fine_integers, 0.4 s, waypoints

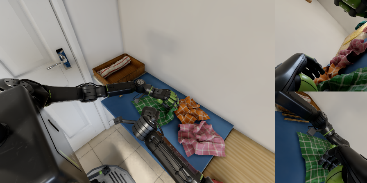R 408 -15 95, 11 9 -99, 80 58 14, 43, tips 15 18 124, 21 75 125, 4 75 125, -13 76 122, -27 77 110. L 603 -21 42, 29 -63 -73, -20 70 -68, 36, tips 15 -22 124, 21 -73 125, 4 -73 125, -13 -73 122, -28 -75 109. Base. Camera 162 -265 669, 44 54 -72, 75 -66 -4
40809,-1468,9504,14047,27330,2020,4256,1505,1758,12406,2115,7519,12504,394,7508,12510,-1267,7569,12172,-2729,7746,10965,60304,-2116,4169,-4442,27123,-10567,3579,1497,-2177,12425,2085,-7251,12548,390,-7260,12549,-1258,-7278,12165,-2751,-7513,10914,0,0,0

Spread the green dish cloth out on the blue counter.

40797,-1413,9513,14047,27328,2017,4245,1531,1714,12401,2112,7525,12502,397,7514,12506,-1264,7576,12169,-2723,7765,10963,59132,5508,10554,-8584,28674,-5214,4222,1504,-1832,12422,2084,-7556,12542,392,-7565,12544,-1254,-7574,12159,-2752,-7798,10903,1,2,-3
